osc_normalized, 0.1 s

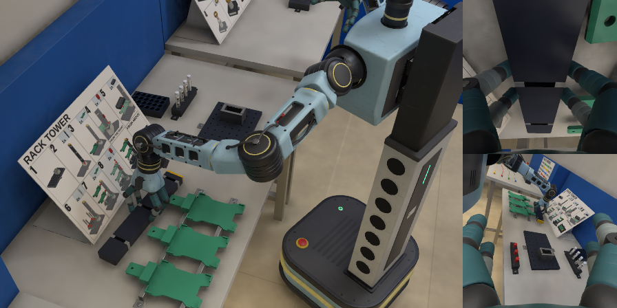R 300 -89 337, -12 99 -9, 89 15 43, 112, tips 19 -66 131, 19 66 131, -19 66 131, -19 -66 131. L 308 668 28, -8 26 -96, -96 -29 0, 47, tips 19 32 130, 19 -32 131, -19 -32 131, -19 32 131. Base. Camera -487 1135 1117, 50 -51 -70, -70 -71 0

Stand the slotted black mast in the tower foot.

[0.000, 0.000, 0.000, 0.000, 0.000, 0.000, -1.00, 0.000, 0.000, 0.000, 0.000, 0.000, 0.000, 0.000, 0.000, 0.000, 0.000, 0.000, 0.000, 0.033, -0.003, 0.096, 0.000, 0.000, 0.000, 0.42, 0.000, 0.000, 0.000, 0.000, 0.000, 0.000, 0.000, 0.000, 0.000, 0.000, 0.000, 0.000, 0.000, 0.000, 0.000]
